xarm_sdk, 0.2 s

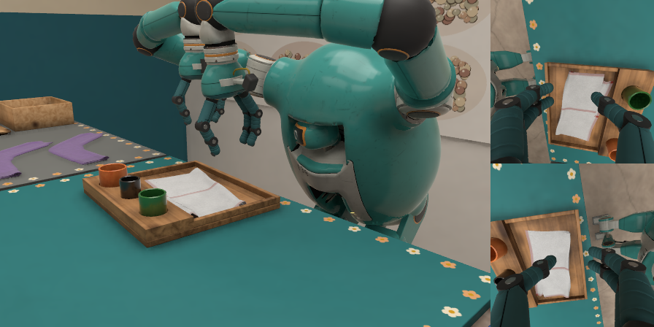R 364 -173 154, -1 1 -100, -98 21 2, 48, tips 0 -33 145, 12 32 147, -12 32 147. L 459 39 146, -12 2 -99, 99 -12 -12, 56, tips 0 37 145, 12 -36 146, -12 -36 146. Base. Camera 995 633 341, -66 -69 -28, -72 69 0
right.set_servo_cartesian([364.0, -172.6, 153.7, 179.1, 0.5, -102.0])
right.set_gripper_position(320)
right.move_thumb(0.0, -32.7, 145.3)
right.move_index(11.5, 32.2, 146.9)
right.move_middle(-11.5, 31.6, 146.9)
left.set_servo_cartesian([459.1, 39.4, 146.1, -173.1, -0.2, 83.2])
left.set_gripper_position(377)
left.move_thumb(0.0, 37.3, 145.2)
left.move_index(11.5, -35.9, 146.4)
left.move_middle(-11.5, -35.7, 146.5)
base.move(0.0, 0.0, 0.0)

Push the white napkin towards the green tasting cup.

right.set_servo_cartesian([364.1, -172.4, 153.6, 179.1, 0.5, -102.0])
right.set_gripper_position(321)
right.move_thumb(0.0, -32.9, 145.3)
right.move_index(11.5, 32.3, 146.8)
right.move_middle(-11.5, 31.7, 146.8)
left.set_servo_cartesian([454.2, 40.3, 157.2, -174.1, -0.2, 82.3])
left.set_gripper_position(379)
left.move_thumb(0.0, 37.7, 145.2)
left.move_index(11.5, -35.8, 146.5)
left.move_middle(-11.5, -36.1, 146.5)
base.move(0.0, 0.1, 0.0)
